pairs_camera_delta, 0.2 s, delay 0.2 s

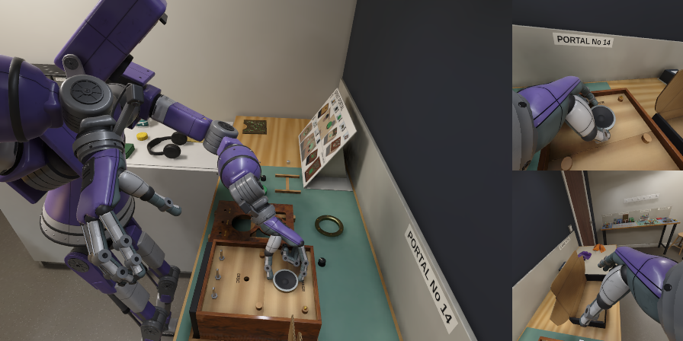R -138 92 411, 63 71 31, -20 54 -82, 96, tips 15 -12 123, 21 106 124, 4 106 125, -13 107 122. L 71 248 703, -6 100 -7, -100 -5 4, 38, tips 15 -10 124, 15 -82 125, 6 -45 63, -10 -43 56. Base. Camera 1641, 2 -81 -58

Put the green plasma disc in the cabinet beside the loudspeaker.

R: position x=+0 y=+0 z=+0 | L: position x=+0 y=+0 z=+0 grip=+22 thumb thumb_x=+0 thumb_y=+16 thumb_z=+0 index index_x=+0 index_y=-16 index_z=+0 middle middle_x=+0 middle_y=+1 middle_z=+6 ring ring_x=+0 ring_y=+3 ring_z=+7
